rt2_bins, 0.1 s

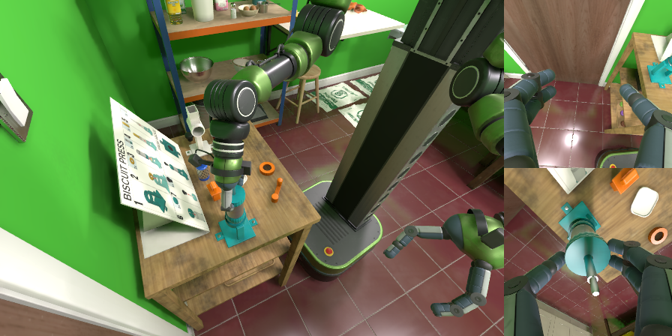R 607 7 197, -8 -9 -99, -64 -76 12, 50, tips 0 -35 145, 12 32 147, -12 33 146. L 438 355 242, 81 -9 -57, -11 -99 0, 82, tips 0 50 146, 12 -49 147, -12 -49 147. Base. Camera 743 302 662, -36 -55 -76, -85 53 1

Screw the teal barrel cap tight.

0 128 128 128 129 127 124 183 128 128 128 128 128 128 128 128 128 128 128 128 128 128 128 88 128 128 128 128 128 128 128 128 128 128 128 128
